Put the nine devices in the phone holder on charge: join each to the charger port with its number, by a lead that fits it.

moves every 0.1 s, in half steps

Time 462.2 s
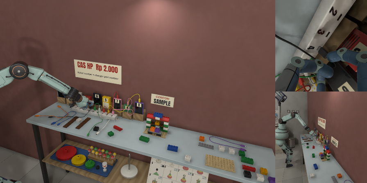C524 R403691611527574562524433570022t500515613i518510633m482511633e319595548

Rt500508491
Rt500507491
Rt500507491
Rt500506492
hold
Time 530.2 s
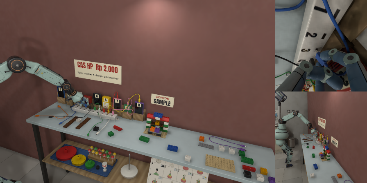C524 R395693621545584531541450576022t500528600i510501641m482507646e307590562

hold
hold
R500500500507500500500
R500502500512500499500
R500500497514502499500
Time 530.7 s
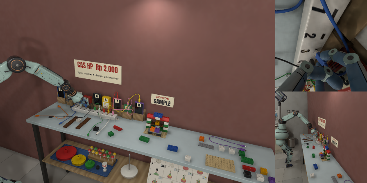C524 R395693621545583534541447574022t500528601i510501641m482507646e307590561

R500500497514502499500
R502500499514502499500
R502500499514502499500
R502500499
hold
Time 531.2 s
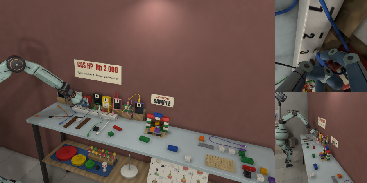C524 R395693620546578542543439566022t500528600i510501641m482507646e308589559

R500500500
hold
hold
R501500502500504500500
R501500502503508500500
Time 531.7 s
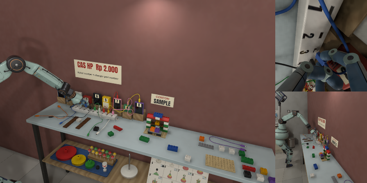C524 R395693620547578542544438566022t500528600i510501641m482507646e308589559

R501502502503510500500
R501502502501508502500
R501502502501508502500
R500500500501508502500
hold
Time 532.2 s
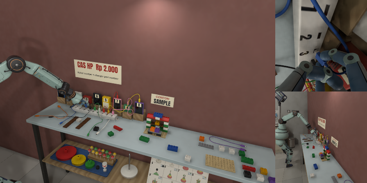C524 R395694620549578539549438561022t500528600i510501641m482507646e308589560

hold
hold
hold
hold
hold
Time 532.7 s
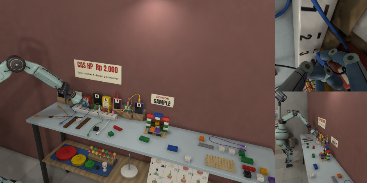C524 R395694620549578539549438561022t500528600i510501641m482507646e307589560

hold
hold
R500502500
R500504500
R500504503
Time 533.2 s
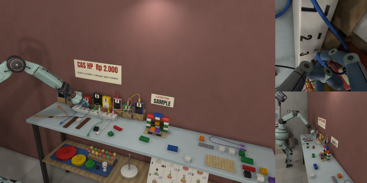C524 R395694620549578539550438561022t500528600i510501641m482507646e308589560

R500504503
R498506501
R500506500
hold
hold
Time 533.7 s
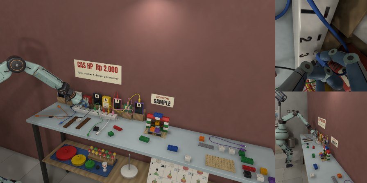C524 R395694621549578539549438561022t500528600i509501640m482508646e308590561

R500502500499500498500
R500500500498500497500
R499500498498500497500
R499502498499500496500
hold
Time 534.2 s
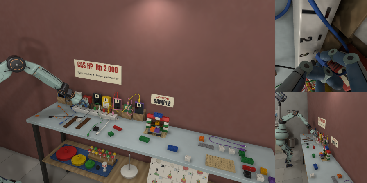C524 R395694621551577538547437562022t500528600i509501640m482507646e307589561

R500504500
hold
R500504500
hold
hold
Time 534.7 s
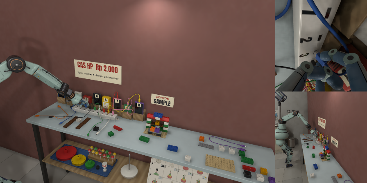C524 R395694621552576539547437562022t500528600i509501640m482508646e307589561

R499504496
R498504494
R498504494
R498506494
R498508494
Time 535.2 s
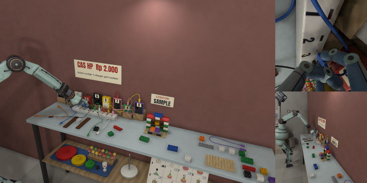C524 R394695620552577539547437562022t500528600i510502641m482508646e307589561

R501508494
hold
hold
R500506497
hold
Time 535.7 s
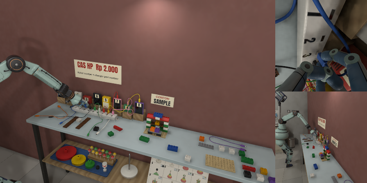C524 R394695619552576539547437562023t500528600i510503641m482508646e307589561

R500506497503500500500
hold
R500506497503500500500
R500506497504500499500
hold
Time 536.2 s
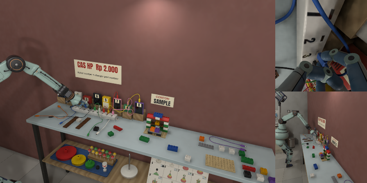C524 R394695619551575541547435560023t500528600i510503641m482509646e307589560

R500506497503500500500
R502508499504500499500
R502506499506500501500
R500506497506500501500
R502508499507502500500
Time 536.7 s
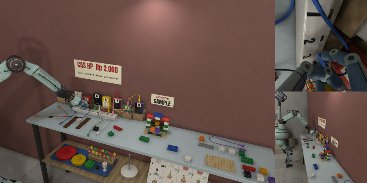C524 R394695619551573544547433557022t500528600i510503641m482509646e308589560

hold
R502508499
hold
R500510497
hold
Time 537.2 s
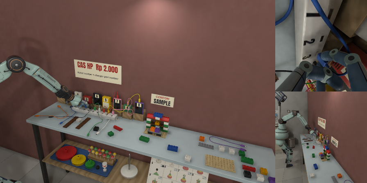C524 R394696619552572545547431555022t500528600i510503641m482509646e308589560

hold
hold
R503506500501500504500
R504506499501500509500
R504508499503500510500
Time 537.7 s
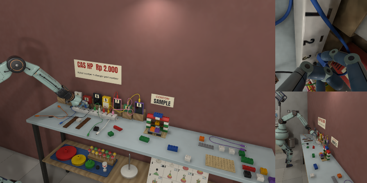C524 R395696619549574546550433555022t500528600i510503641m482509646e309589559

R503508498501500509500
R503508498502500506500
R500510497
hold
hold
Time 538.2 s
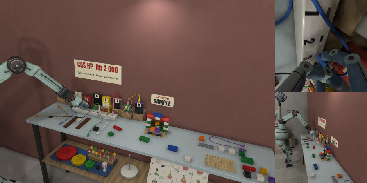C524 R395696619547574547552433554023t500528600i509503641m482509646e309590558

Rt500500501
hold
Rt500500498
R500504500
R500502500t500499498
R500502500
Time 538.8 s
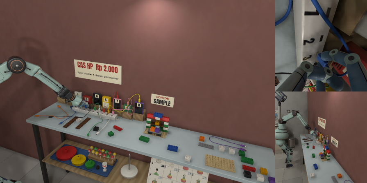C524 R395696619547575547552433554022t500528599i509503641m482509646e309590558

hold
hold
Rt500501501i506503499m494503500
Rt500501502m494504500
Rt500501502m494504499
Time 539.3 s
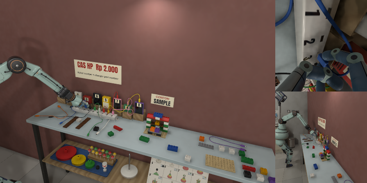C524 R395696619547575547552434554028t500528600i513505639m478511646e309590558

Ri505504499m496502500
Rt500499498i506504500m501500500
Ri508505501m502499501
Ri507504502m503498501
Ri502502503m502499500
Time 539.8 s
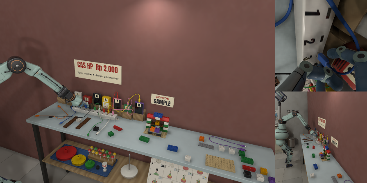C524 R395696619547575547552434554033t500527599i521510640m478511647e309590558

Ri496500502m501500500
Rt500500501i493499501
Rt500501501i493500501
Rt500501502i498500502
Rt500501502i503501503
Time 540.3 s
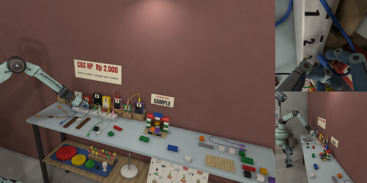C524 R395696619547575547552434554030t500528600i515510643m479511646e309590558

R502498499500496500500t500501502i508502504
R504494495498490501500i512503504
R504492492497484502500t500500501i514505504
R503490493497482502500i513505502
R502488496497478502500i508506501
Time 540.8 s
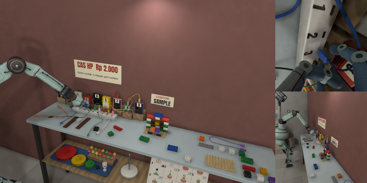C524 R395694618540576551546435561039t500528602i528512647m479511646e311590556

R502486499497476502500i501505500
R502486499495474504500i493504498
R502486499495472504500
R503488500497474502500i495501499
R503490500497478502500m500501500
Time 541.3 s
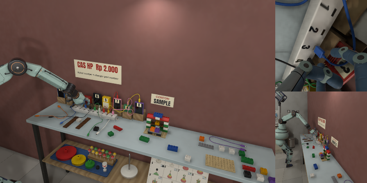C524 R395691618525579556531439573037t500528602i523517645m479511646e314591553

R503492500497486502500
hold
hold
R500500500
hold
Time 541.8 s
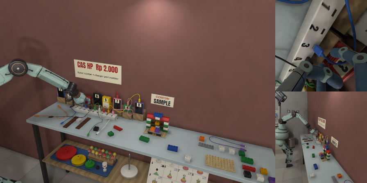C524 R395690618522580556528440575038t500528602i523517645m479512646e315593552

hold
hold
hold
hold
hold
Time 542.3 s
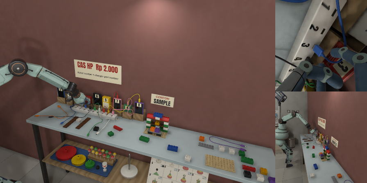C524 R395690618522580556528440575038t500528602i523517645m479512646e315593552

hold
hold
hold
hold
hold
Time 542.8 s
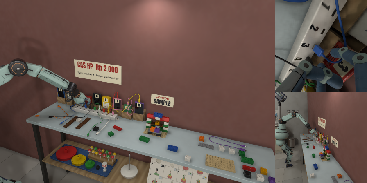C524 R395690618522580556528440575038t500528602i523517645m479512646e315593552

hold
hold
hold
hold
hold
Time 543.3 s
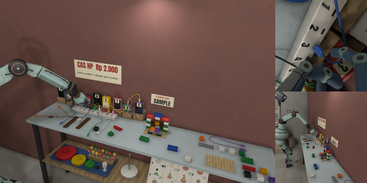C524 R395690618522580556528440575038t500528602i523517645m479512646e315593552

hold
hold
hold
hold
hold
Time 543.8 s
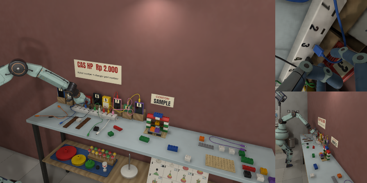C524 R395690618522580556528440575038t500528602i523517645m479512646e315593552

hold
hold
R496500501499500496500
R493500500499500491500
R493498500496500488500
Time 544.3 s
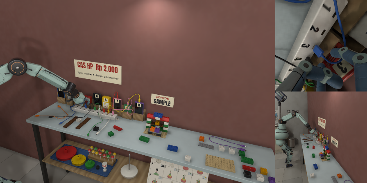C524 R395690618525579556526439575038t500528602i523517645m479512646e314591553

R493498500495500489500
R494500499
hold
hold
hold
Ri495495501m506497501
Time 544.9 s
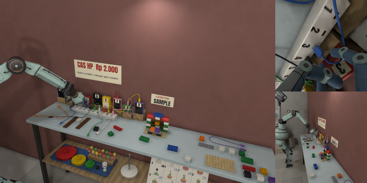C524 R394690618528579554524440576038t500528602i523517646m479512646e312589553

Ri496494501
Ri496494501m506497501
Ri495495501m507496500
Ri495496501m506496499
Ri494496500
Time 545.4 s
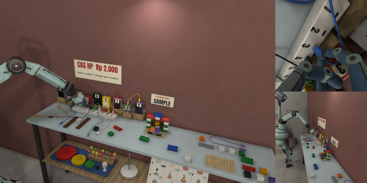C524 R394690618528579554524440576024t500528602i516509648m488507647e312589553

Ri493496499
hold
hold
R499504498
R499506498
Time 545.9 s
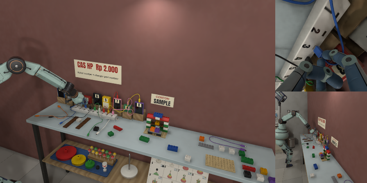C524 R394690618528579554524440576018t500528602i510506646m490506647e312589553

R502506499501500502500
R504506499502500506500
R506508498503500508500
R508508497503500508500t500499497
R507510500503500508500m501498499
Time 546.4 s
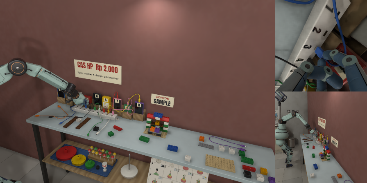C524 R395691618524579556527439575019t500528601i510507647m490508647e314592553

R507512500503500508500i500499500m501496499
R503512500t500500499i500497500m501494499
R501514502i500495500m502493499
R501514502i499493499m502491498
Rt500500501i499492499m503490498
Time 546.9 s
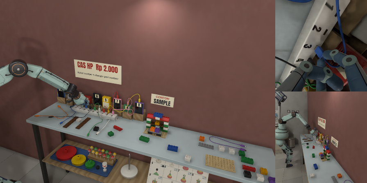C524 R396691618522579557528439574018t500528599i510506647m489505647e316594552

hold
hold
R497512502
R496514505
R497514507
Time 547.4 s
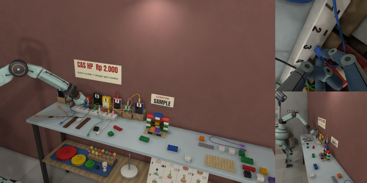C524 R396692618522579557528439574018t500528600i512503647m489503647e316594552

R496516505
hold
R497518502t500500499i498504499
Ri497506499
R498518504t500500501i496508498m503495498
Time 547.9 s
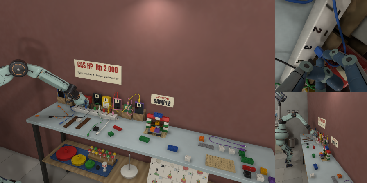C524 R395692618523579557528439574019t500528599i511508647m489504647e316594552

Ri495506498
Rt500500502i495502498
R498512504i496497499
R498502504
R498490501
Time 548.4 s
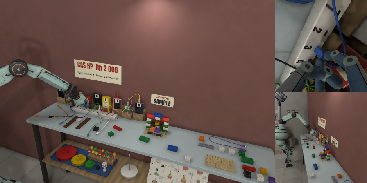C524 R395692618522579557528439574019t500528601i509508646m488502647e316594552

R495484494
R491482484t500500497i502496500
R487482472t500500498
R485480462t500500499i503498501
R481478457t500500501i501501501
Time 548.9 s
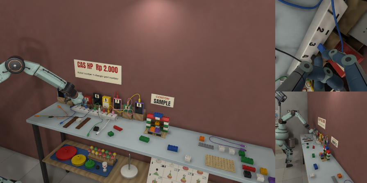C524 R392687611522579557528439574016t500528600i510505646m492499645e313587550

R478476459t500500502
R485486476t500500502
hold
R500502500t500500498
Rt500499497
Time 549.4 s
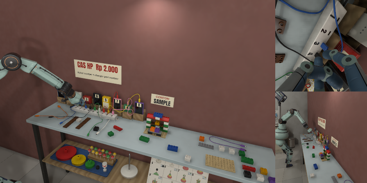C524 R390684607522579557528439574016t500528600i510506647m492498645e311582547

R499496498t500500499
R491484494498504504500
R479470491497510510500
R465464493497520520500t500500502
R454470498495530531500t500500502
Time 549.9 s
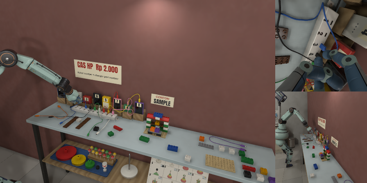C524 R384678605519583553543444571016t500528601i510506647m492498645e307576546

R454480504493536535500
R456486507493538537500
R457488509493538537500
R460492509493536537500t500500499
R464494511494536536500
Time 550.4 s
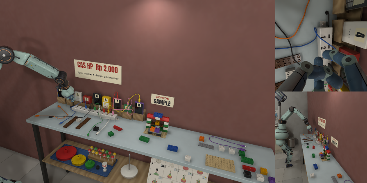C524 R372675607507590543580470552016t500528602i510506647m492498645e301572548

R467496512494538536500t500500499
R465498510494538536500
R467500512494538536500
R468500513494538536500t500500501
R468500513494536536500
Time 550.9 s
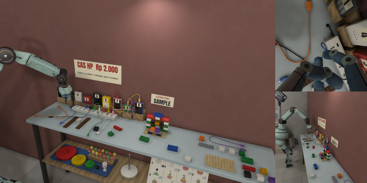C524 R363674610490592538598502520016t500528601i510506647m492498645e301574551

R468502513494536536500
R471504514494536536500
R472504516494536536500
R469506515494538536500t500500499
R469506515494538536500
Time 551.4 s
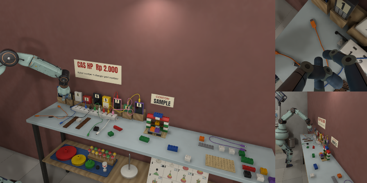C524 R354675614473588539592535485016t500528602i510506647m492498645e303577553

R470508517494536536500t500500499
R470512517494536536500
R470516519494538536500
R466518522494538536500t500500501
R468524523496536535500
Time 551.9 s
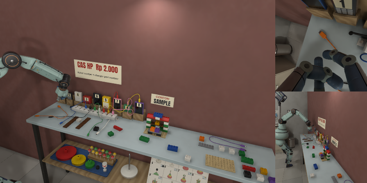C524 R345679620459579545565560453016t500528601i510506647m492498645e306582555

R469532525497530530500
R473540527496524522500t500500501
R485540523498512511500
R495534516t500500499
R499520508t500500498
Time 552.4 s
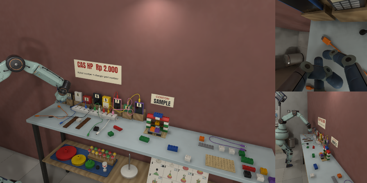C524 R340688626456575550549567444016t500528602i510506647m492498645e308588559

hold
R500500500500502500500
Rt500500501
R500500500500500500500
Rt500500502i508505500m493511501
Rm493510501
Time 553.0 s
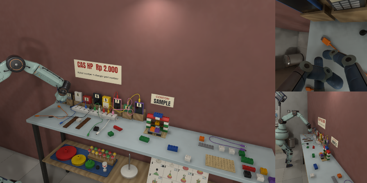C524 R340688626456574550549567444017t500528602i511506647m491500645e308588559

Rm492510501
Ri503502500m494505501
Rt500500499
Rt500500498
hold
hold
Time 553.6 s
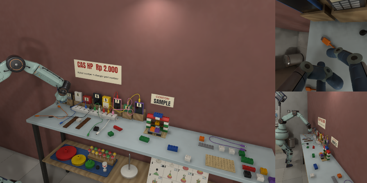C524 R340688626456575550549567444030t500528601i518510647m482510647e308588559

hold
Rt500500501
Rt500500502
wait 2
R490514517501498502500
R482530533504498502500
R479542540505498504500
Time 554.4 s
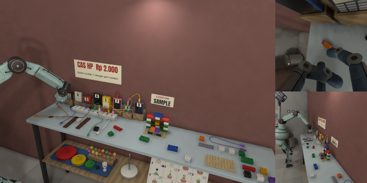C524 R337692630454573551549568445030t500528603i518510647m482510647e308591561

R481542536
R486538528
R491532519
R498526511
R500518507
